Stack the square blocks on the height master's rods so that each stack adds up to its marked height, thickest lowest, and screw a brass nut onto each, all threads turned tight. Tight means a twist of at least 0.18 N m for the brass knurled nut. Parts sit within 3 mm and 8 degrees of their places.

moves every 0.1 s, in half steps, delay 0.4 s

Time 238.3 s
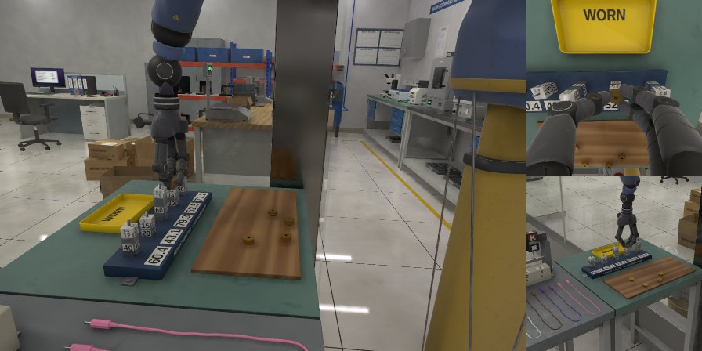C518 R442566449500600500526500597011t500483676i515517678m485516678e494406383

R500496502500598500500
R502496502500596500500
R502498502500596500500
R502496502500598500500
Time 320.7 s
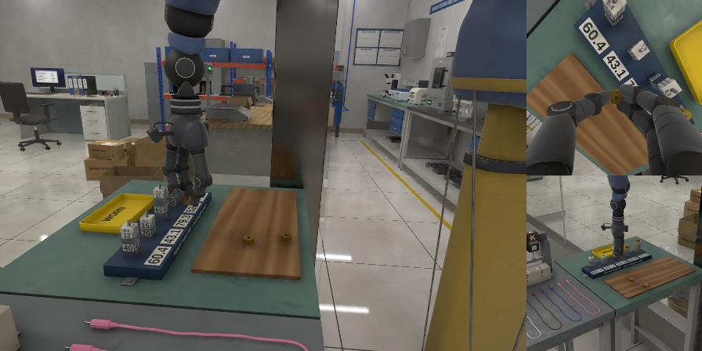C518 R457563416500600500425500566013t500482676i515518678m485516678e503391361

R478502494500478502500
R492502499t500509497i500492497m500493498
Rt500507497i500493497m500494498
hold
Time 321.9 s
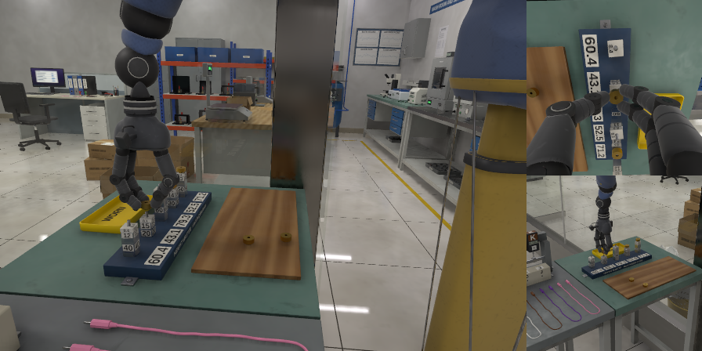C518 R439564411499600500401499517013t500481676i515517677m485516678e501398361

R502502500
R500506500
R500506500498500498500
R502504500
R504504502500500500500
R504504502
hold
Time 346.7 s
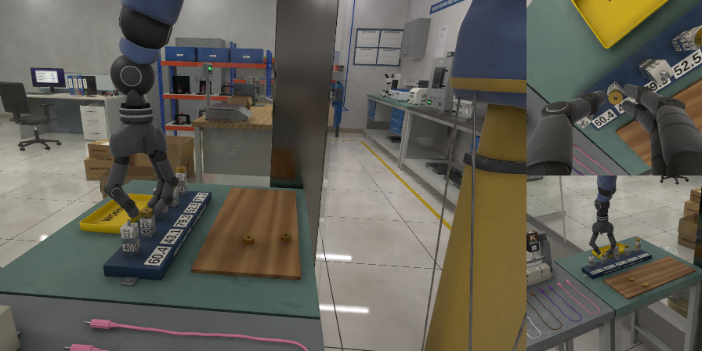C518 R438568410500600500565500576027t500475676i515524678m485524678e498392376

R504498502500400500500
R504496502500398500500
R506496504500398500500
R506498504500400500500
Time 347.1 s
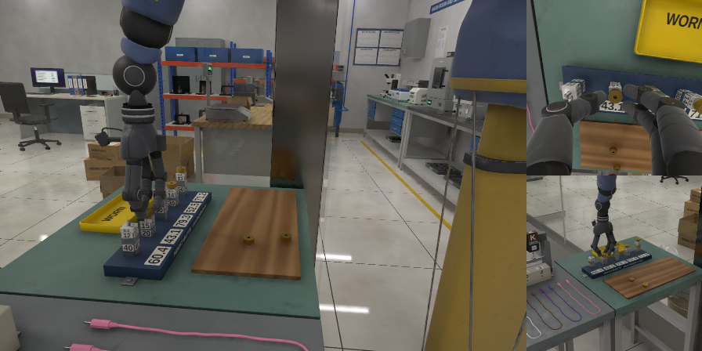C518 R439568410500600500495500600027t500475676i515524678m485524678e499394371

R504498504500408500500
R502496504500422500500i500499500m500499500
R502496502498448500500t500504500i500495500m500495500
R502498502500478500500
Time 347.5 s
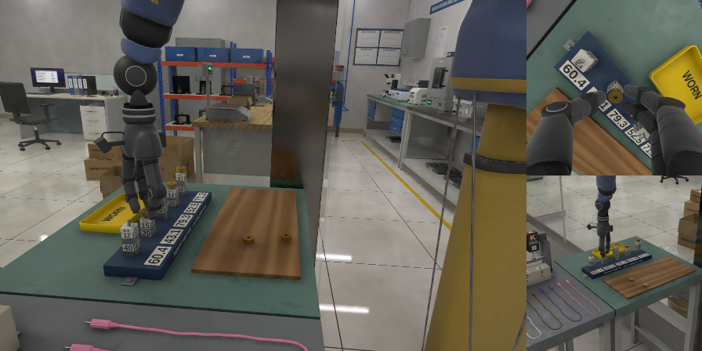C518 R439568411500600500428500569027t500475676i515524678m485524678e500398366

R504498502500496500500t500504500i500495500m500495500
Rt500504500i500495500m500495500
Rt500504500i500499500m500495500
Rt500504501m500494500
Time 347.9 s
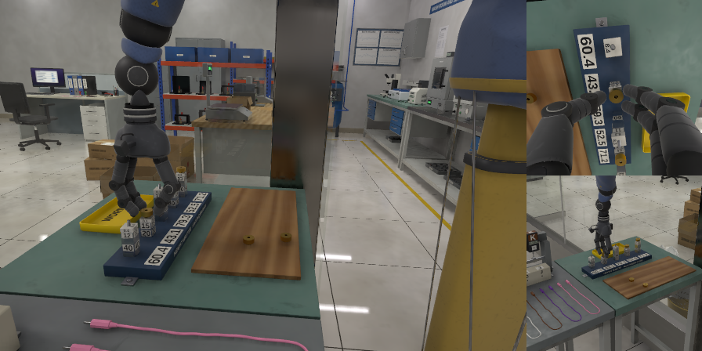C518 R439568411500600500402500519025t500476676i515523678m485523678e500400363

Rt500501500i500497499m500499499
Rt500505498i500493498m500495498
R502498502t500509496i500490497m500493497
hold
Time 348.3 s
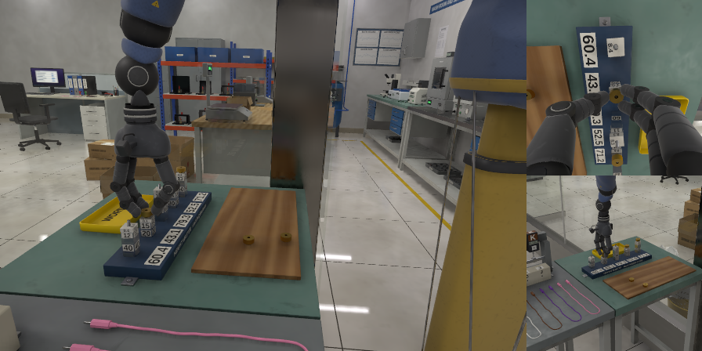C518 R439568411500600500401500517015t500481676i515519679m485517679e500400362

R502496502500518500500t500509496i500490497m500492497
R502496502500544500500
R502498500500570500500t500510496e492504521
R500496500500588500500i500490497m500492497
R500496500498598500500t500513495i500489496m500491497
R500498500500602500500
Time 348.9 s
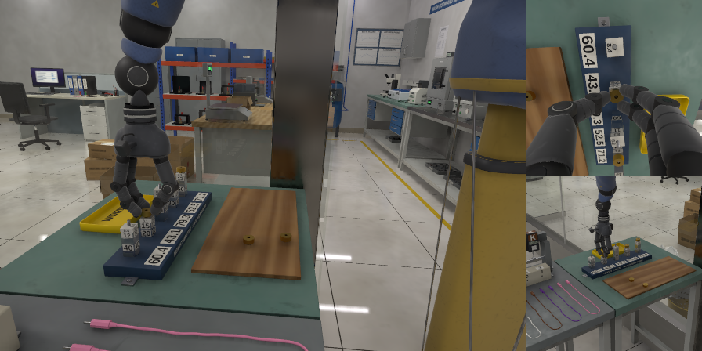C518 R439568411500600500403500522012t500482676i515518678m485516678e500400363

R500496502500602500500i500489496
R498496502500600500500
R498498502500600500500
R498498502500600500500
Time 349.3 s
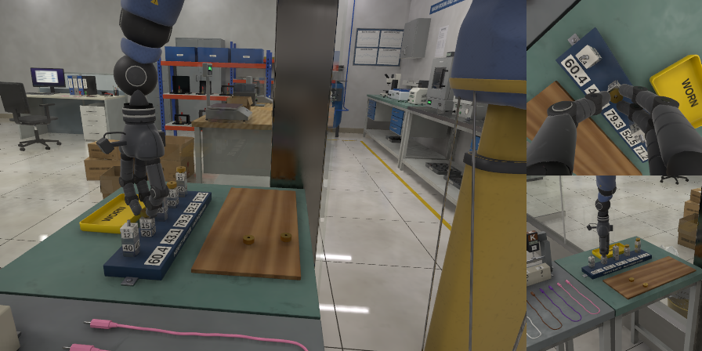C518 R439568410500600500433500574011t500482676i515517678m485515678e500398367

R498496504500602500500e492504525
R498498504500602500500
R498498504502602500500
R498496506502600500500
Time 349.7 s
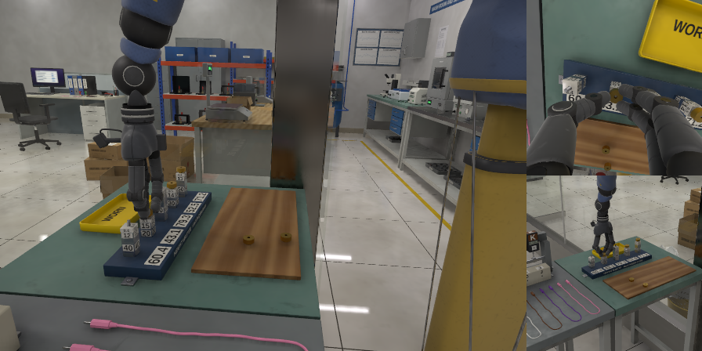C518 R439568410501600500503500600011t500482676i515517678m485515678e499394372

R499498506500600502500
R499498508500602502500
R499496508500602500500
R501498508500602500500
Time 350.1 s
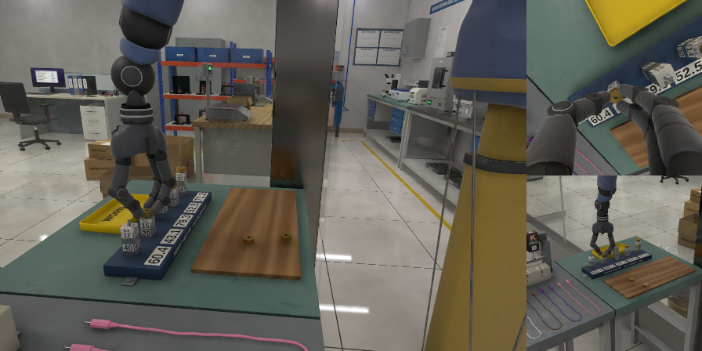C518 R438568410501600500571500571011t500482676i515516678m485515678e498392377

R501498508500602500500
R503496508500604500500
R503498508500606498500
R503498508500606498500
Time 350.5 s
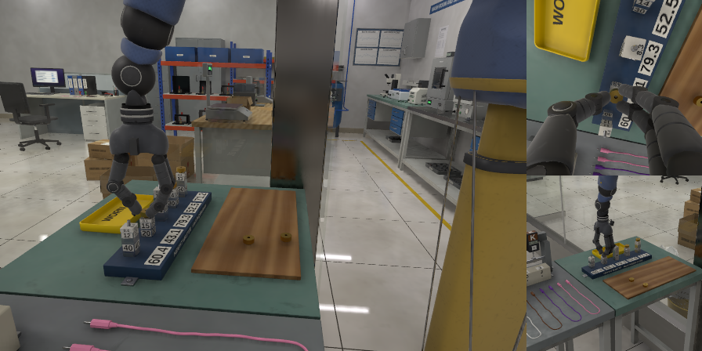C518 R438568410500600499600500503011t500483676i515517678m485515678e498389384

R505496508500606500500
R505496508500606500500e495508530
R505498506500606500500
R505496506500606498500
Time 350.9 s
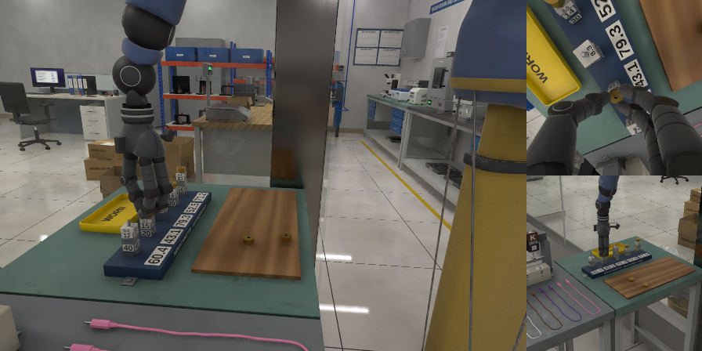C518 R438568411500600499573499432011t500483676i515517678m485515678e497386391

R506496504500606498500m500489496
R506498504502606500500
R506496504502594500500
R504496504500578500500
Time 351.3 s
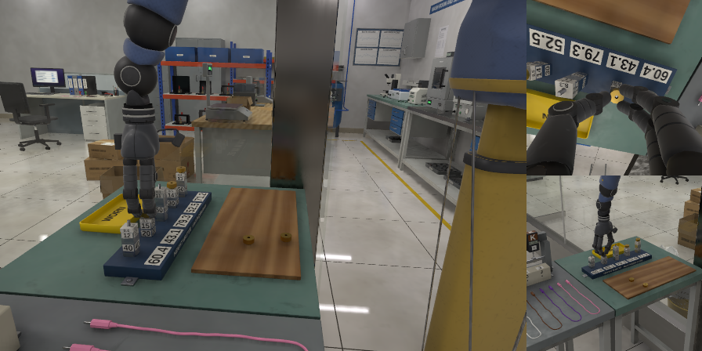C518 R438568411500600499502499400011t500484676i515518679m485516678e497385398

R504498504500550500500
R502496504500520500500
hold
hold
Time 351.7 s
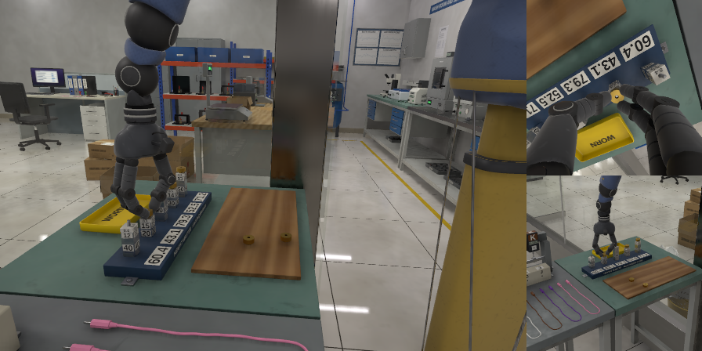C518 R439568411500600500433500426011t500484676i515518679m485516678e497383407

Rt500507497i500491497m500493497
Rt500502499i500498499m500498499
Rt500499500i500501500m500501500
Rt500498500i500502500m500502500
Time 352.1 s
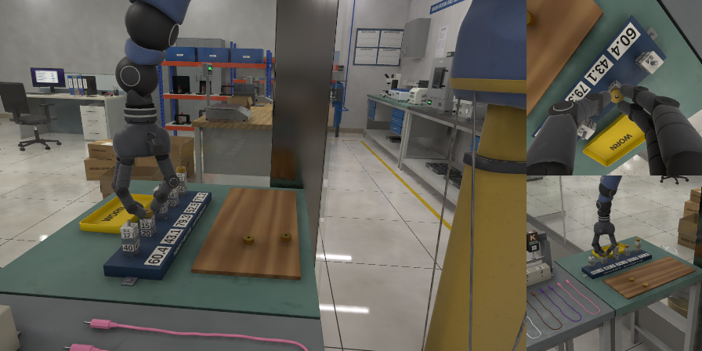C518 R439568411500600499418500443010t500484676i515518679m485516678e497383410

Rt500497500i500503500m500503500
R502498504t500494500i500505500m500506500
Rt500494500i500505499m500507500
Rm500505500
Ri500502499
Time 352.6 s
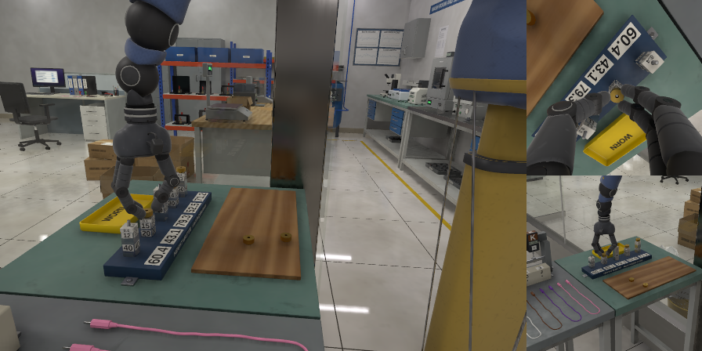C518 R439568411500600499418500443015t500482676i515521679m485518678e497383410

Rt500499500i500500499
R502496500500492500500i500498500
R500496502500468500500
R500498502500440500500
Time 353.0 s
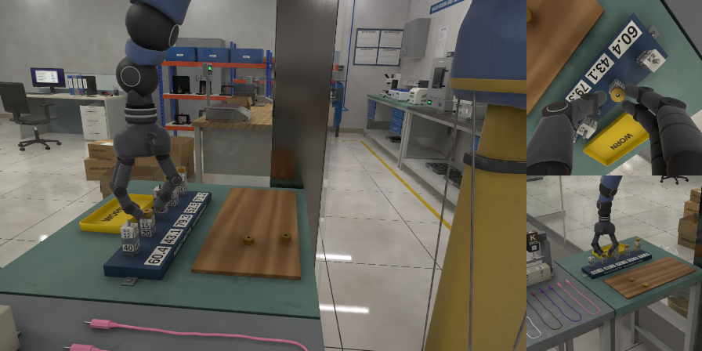C518 R439568412500600500418500443027t500476676i515526678m485524678e497383410

R500498500500414500500
R498498500502400502500e494522449
R498496500502396502500
R500498500500394500500
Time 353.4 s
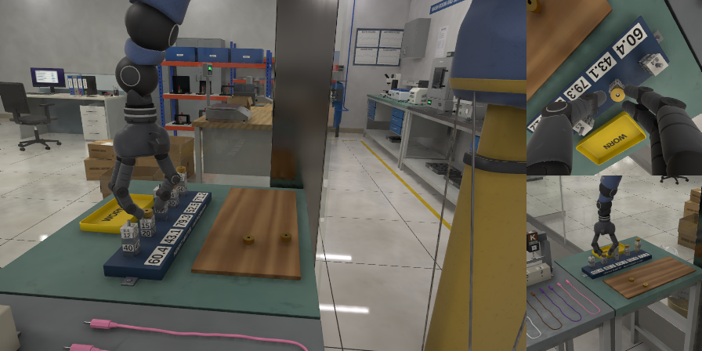C518 R439568412500600500429500430027t500475676i515525678m485524678e497383409

R500498498500394500500
R498498498500394500500
R498496498500394500500
R500496498500394500500
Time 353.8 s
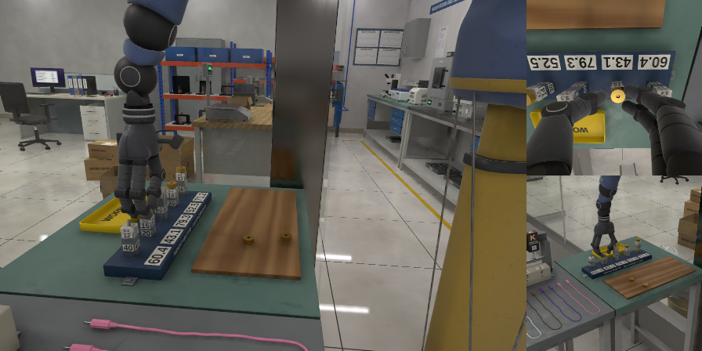C518 R438569412500600500504500400027t500475676i515525678m485525678e497385398

R502496498500394502500
R502498496500394502500
R502498496500396500500
R504498498500398500500
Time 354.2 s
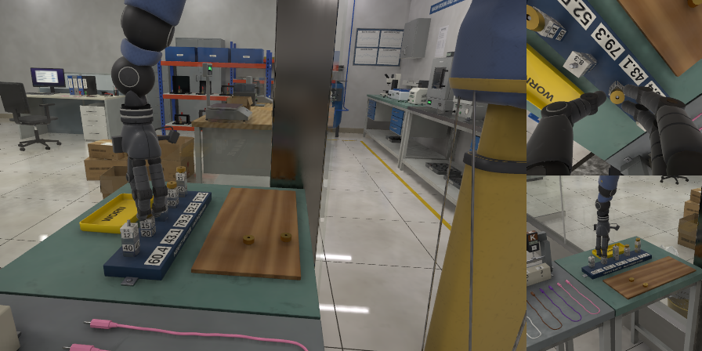C518 R437569411501600500567500426027t500475676i515524678m485525678e497387392

R504498498500398500500
R504496500500400500500
R504496500500400500500
R506498499500400500500
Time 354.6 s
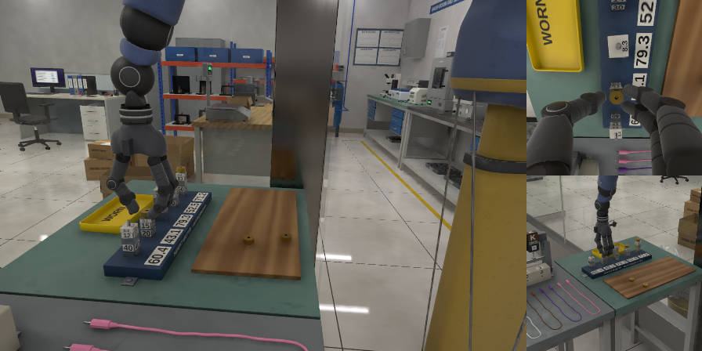C518 R437569410500600500600500496027t500475676i515524678m485525678e498388385

R506498501500398500500
R506496502498398500500
R506496502498400500500
R504498502500400502500
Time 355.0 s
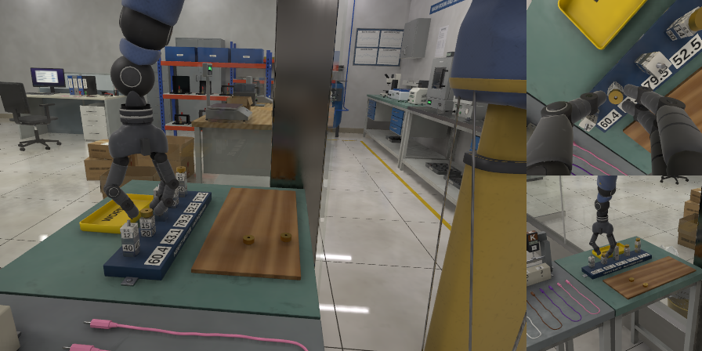C518 R438569410500600500576499565027t500475676i515524678m485525678e498391379

R504498502500400502500e498532480
R506496504500400500500
R506496504500398500500
R504498504500398500500
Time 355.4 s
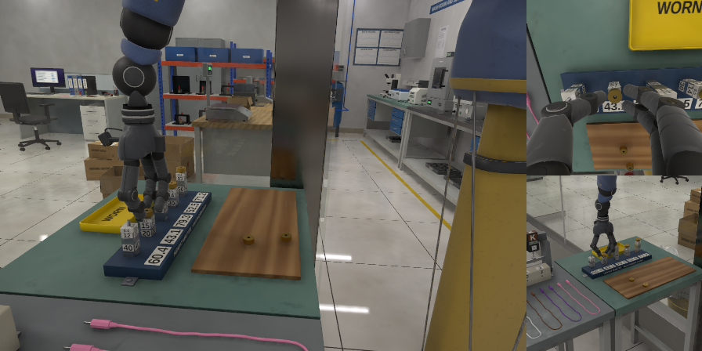C518 R439569410500600500510500599027t500475676i515524678m485525678e499393373

R504498504500400500500
R504498504500406500500
R502496504500418500500
R502496504500438500500t500504501i500495500m500494500
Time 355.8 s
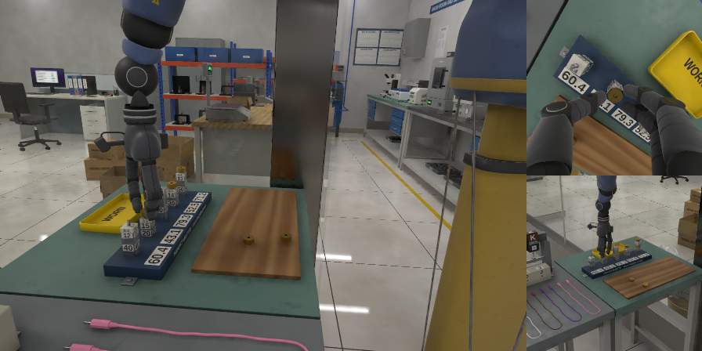C518 R439568411500600500439500579027t500475676i515524678m485525678e500397367

R502496504500468500500
R502498502t500505500i500495500m500494500
Rt500506500i500499500m500494500
Rt500506500m500494500
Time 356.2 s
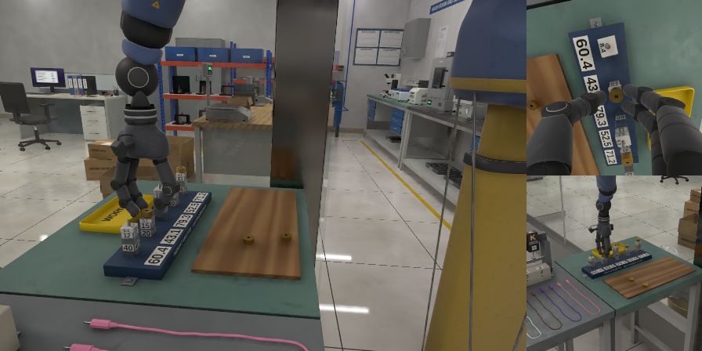C518 R439568411500600500403500525027t500475676i515524678m485524678e500400363

Rt500501500m500494500
Rm500497499
Rt500510496i500492497m500494497
Rt500519492i500486495m500488494
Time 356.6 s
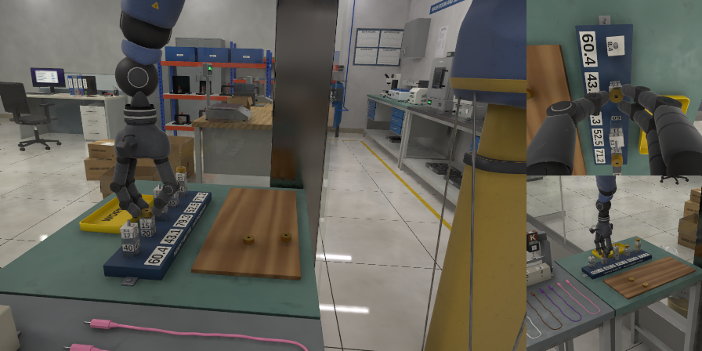C518 R439569411500600500401500517016t500481677i515521679m485517679e500401363

Rt500520491i500485494m500487494
R502496502500510500500i500486495m500487495
R502496502500536500500t500521490i500484494m500485494
R502496500500562500500
R500496500500584500500t500523489i500482493m500483493
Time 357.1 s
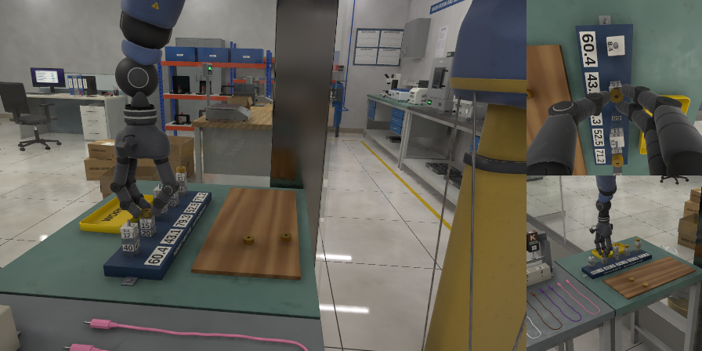C518 R439569411500600500402500517011t500483677i515519678m485514678e500401363

R500496500500596502500t500525488i500481493m500482492e492498525
R500494500500600502500
R498494500500600500500
R498496502500600500500
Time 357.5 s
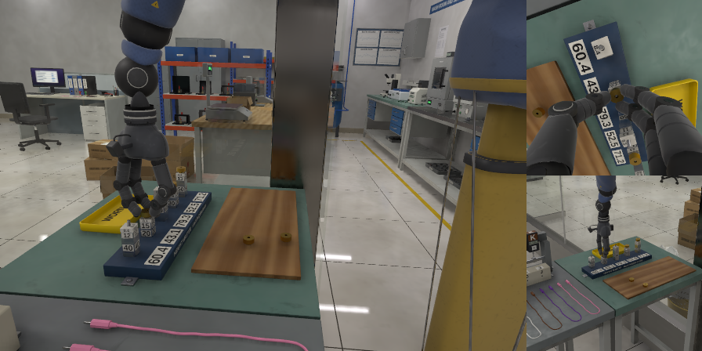C518 R439569411501600500412500548011t500483676i515519678m485513678e500400364

R498496502500600500500
R498494504500602502500
R498496504500600502500
R498496506500600500500
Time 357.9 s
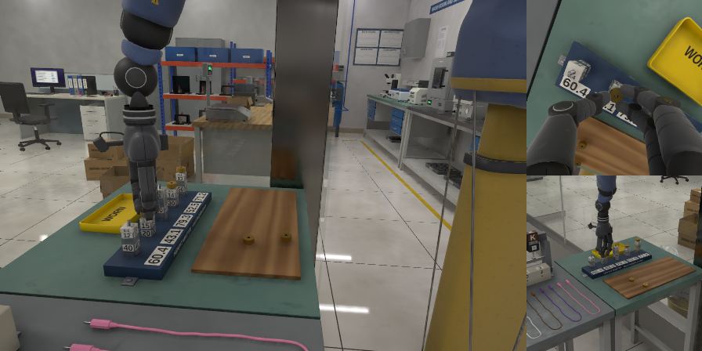C518 R439569410501600500468500595010t500483676i515518678m485513678e499396369

R498494506500602500500
R497496508500602500500e492508527
R497496508500600500500
R499494508500600500500
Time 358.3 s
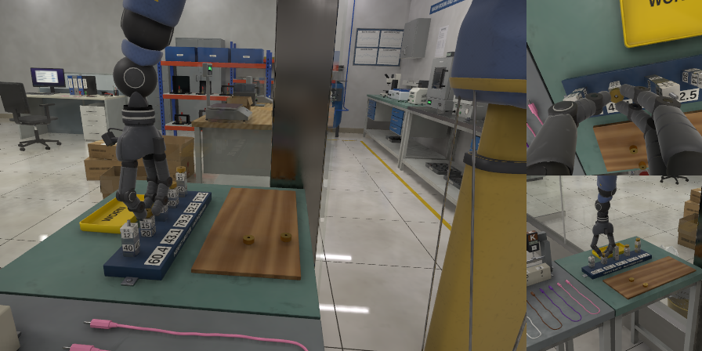C518 R439569410500600499541501591010t500483676i515518678m485513678e499393374

R499494510500604500500
R499496510500606498500
R501494510500604498500
R503494510502606500500
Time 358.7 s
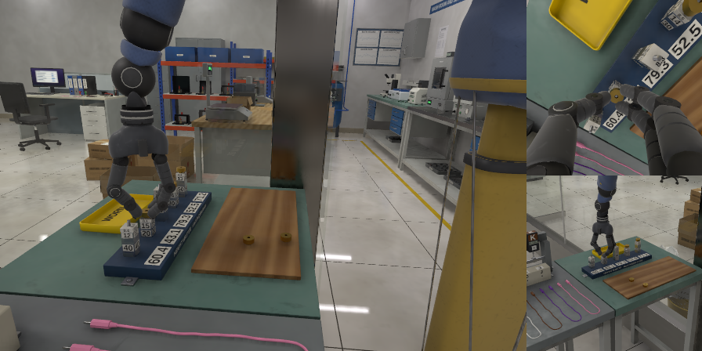C518 R438569410500600499592500539010t500483676i515518678m485513678e498391379

R503496510502606500500
R505494510500606500500
R505494510500606500500
R507494509500604498500e493510530
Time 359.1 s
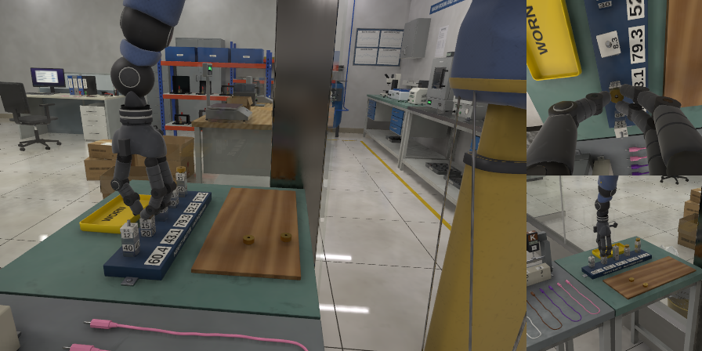C518 R437569410500600499593500463010t500483676i515519678m485513678e497388386

R507494509500590498500
R505496506500570500500
R505496506500560500500
R506494504500556500500
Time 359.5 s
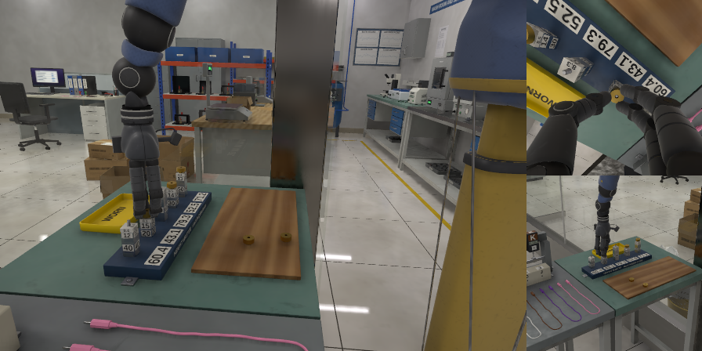C518 R438569411500600500539500408010t500484676i515519678m485514678e497386394

R506496504500556500500
R506496504500556500500t500522489i500480491m500478490
R504496504500556500500
R504496504500556500500
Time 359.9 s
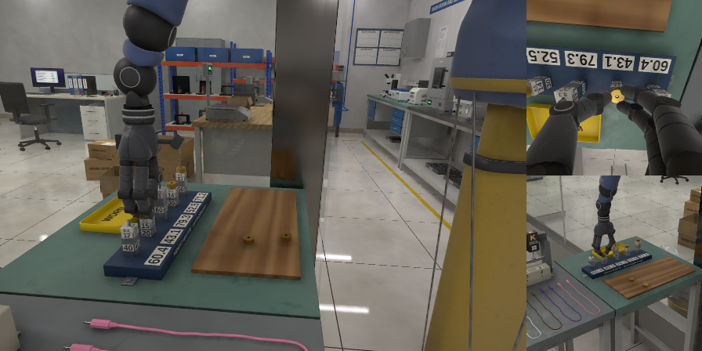C518 R438569412500600500488500401010t500485676i515519678m485515678e497385399

R502498504500540500500
R502498504500518500500t500520491i500481492
Rt500513494i500485494m500486494
hold
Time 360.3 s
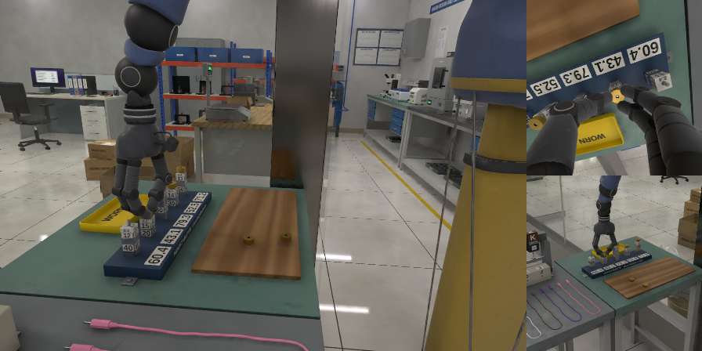C518 R439569412500600500449500414009t500486675i515519678m485516679e497384404

Rt500514493i500484494m500486494
Rt500510495i500487495m500490495
Rt500497500i500496499m500501499
Rt500485503i500505501m500511501
Rt500482504i500507501m500514502
Rt500480505i500508502m500516503
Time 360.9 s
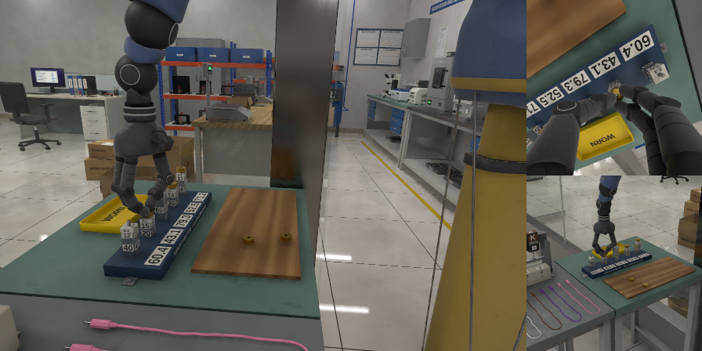C518 R439568411500600500439500421000t500492673i515517677m485510677e497383406

Rt500490502i500508502m500512502
Rt500498500i500508502m500504500
Ri500504501m500499500
R502496502500486500500t500502500i500500501
R502496500500466500500i500497500
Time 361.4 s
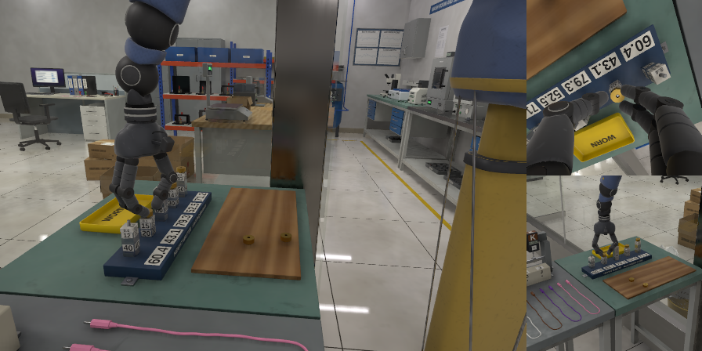C518 R439568412500600499439500421023t500476676i515520676m485522678e497384406

R502498500500444500500
R500498498500428502500m500499500
R500498498500430502500i500497499
R500498498500442500500t500502500i500497499m500498500
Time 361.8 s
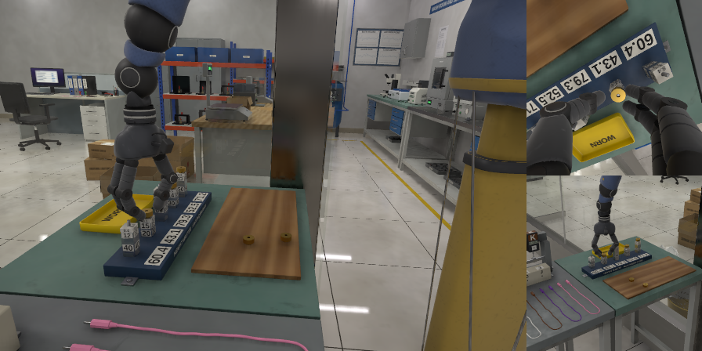C518 R439569412500600500442500419031t500474676i515528679m485526678e497384406

R500498500500464500500t500505500i500494500m500495500
R502496502500486500500i500495500m500495500
Rt500505500i500500499m500494500
Rt500505500i500501499m500499500
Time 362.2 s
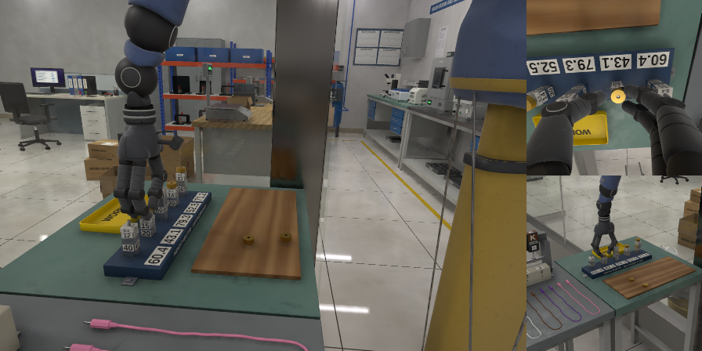C518 R438569412500600500485500401028t500474677i515525678m485524678e497385400

R502498502t500505500
Rt500505500
Rt500501500i500499500m500496499
Rt500510495i500491497m500488496
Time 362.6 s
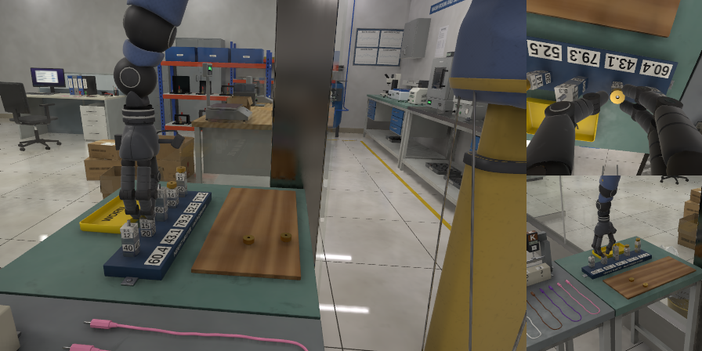C518 R438569412500600500501500400020t500479677i515522679m485520679e497385399

Rt500518491i500484495m500481493
Rt500523488i500480493m500479492
R504496500500512500500t500521489m500483493
R504496500500528500500t500516493i500485495m500488495
R504496502500534500500i500486495m500489496
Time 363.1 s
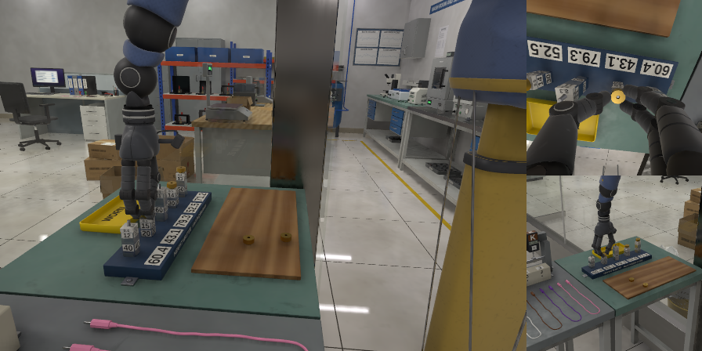C518 R438569412500600500501500400015t500484676i515523678m485520678e497385399

R504496502500534500500e496516504
R504496500500534500500t500518492i500485495m500486495
R502496500500534500500t500520490i500483494m500483493
R500498502500534500500t500521490m500480492
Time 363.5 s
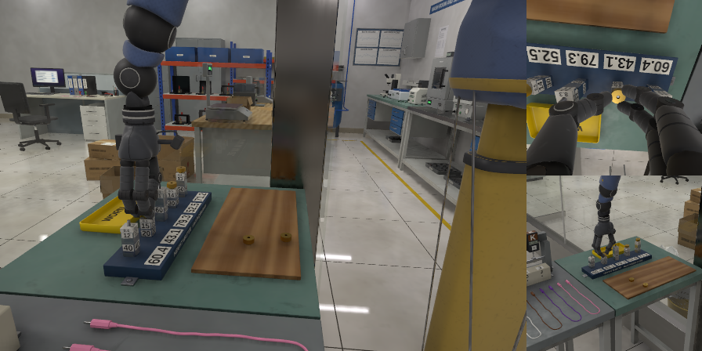C518 R438569412500600500491500400011t500485675i515521677m485516677e497385400

R500498502500534500500
R500498502500524502500
R500498504500512502500
hold
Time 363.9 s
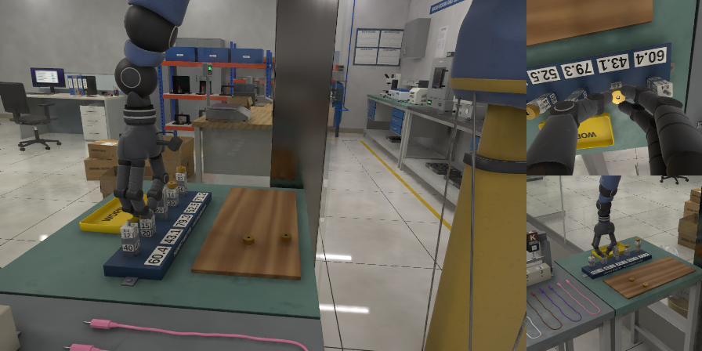C518 R439569412500600500467500406010t500486675i515519677m485518678e497385402

hold
Rt500513494i500490496m500486494
Rt500503499i500498499m500497499
Rt500499500i500501500m500501500
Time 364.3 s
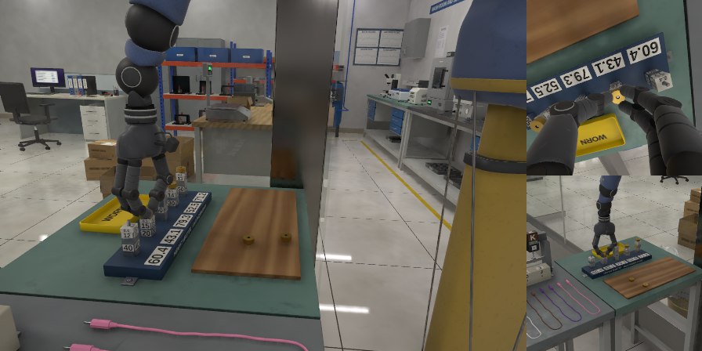C518 R439569412500600500452500412009t500487675i515518677m485519679e497384404

Rt500498500i500502500m500502500
Rt500497500i500503500m500503500
Rt500493500i500506500m500504499
Rt500489501i500509501m500505499
Ri500509501m500503499
Ri500507501
Ri500501500
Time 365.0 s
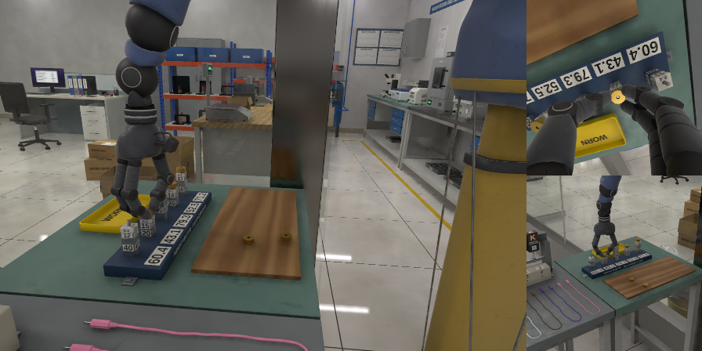C518 R439569412500600500451500413016t500483675i515521677m485522679e497384404

R502492498i500496500
R502482498i500495500
R502470500i500496500
R504460502500498500500
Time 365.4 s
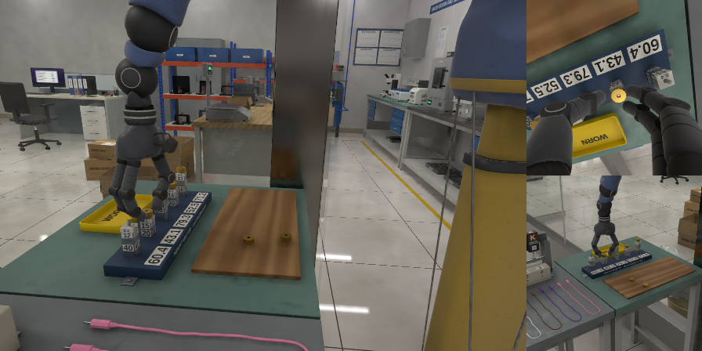C518 R438569412500600500451500413032t500473676i515531678m485526678e497384404

R512460501500492500500
R526472502500476500500
R542486502500458500500
R560498501500440500500
